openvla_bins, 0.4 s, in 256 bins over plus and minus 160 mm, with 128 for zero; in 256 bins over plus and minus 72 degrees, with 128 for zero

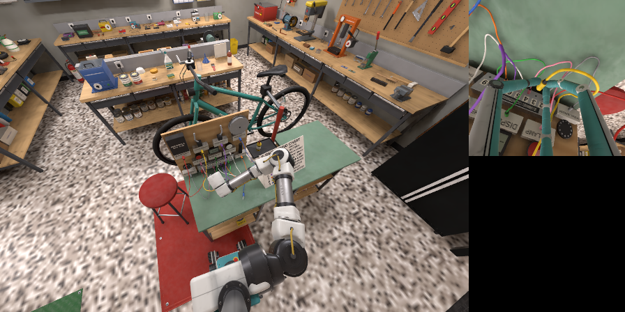R -139 186 1151, -13 19 97, -96 24 -17, 5, tips 0 -19 198, 3 1 199, -5 1 200. Base. Camera 1166, -1 -59 -80

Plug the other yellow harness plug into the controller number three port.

97 106 186 131 127 119 32 128 128 128 128 128 128 128 128 128 128 128 128
